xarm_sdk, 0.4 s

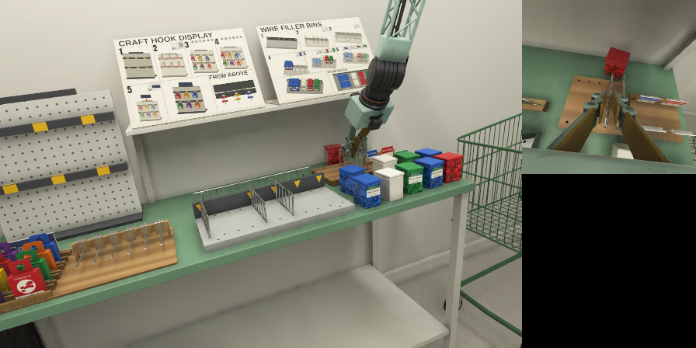R 814 342 90, 58 0 -82, 1 -100 0, 16. Base. Camera -180 981 425, 91 -26 -32, -31 -94 -12
arm.set_servo_cartesian([813.9, 342.4, 89.7, 180.0, -35.3, 0.3])
arm.set_gripper_position(77)
base.move(0.0, 0.0, 0.0)

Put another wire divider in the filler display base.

arm.set_servo_cartesian([813.9, 342.4, 89.5, 180.0, -35.2, 0.4])
arm.set_gripper_position(0)
base.move(0.2, 0.0, 0.0)
